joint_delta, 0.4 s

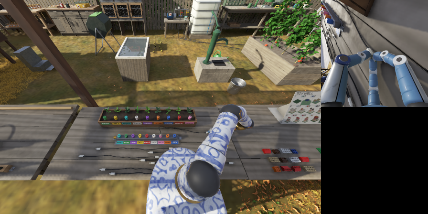R joints 34 82 -37 67 62 97 6, 399 -258 19, 3 77 -64, -1 -64 -77, 7, tips 0 -19 147, 8 1 143, -8 1 143. Torso joints 588. Base. Head 0 51. Camera 16 151 826, 63 0 -78, 0 -100 0

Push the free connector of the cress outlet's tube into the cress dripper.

R551531497425485525509496t500500500i486498493m514499493 B500500500 E500500
